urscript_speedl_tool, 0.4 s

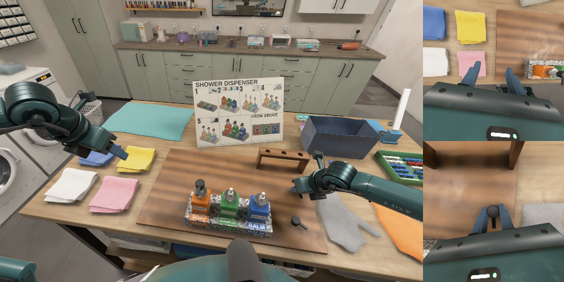R 314 549 357, -4 91 41, 99 -1 10, 25. L -266 341 337, 15 92 37, 94 -2 -33, 55. Base. Camera 579, 0 66 75, 100 0 0

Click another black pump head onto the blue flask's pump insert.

speedl(in_tool([0.012, -0.008, -0.036, 0.00, 0.00, 0.00]), a=5) # right
rq_move(252) # right
speedl(in_tool([0.000, 0.000, 0.000, 0.00, 0.00, 0.00]), a=5) # left
rq_move(128) # left
set_base([0.000, 0.000, 0.000])
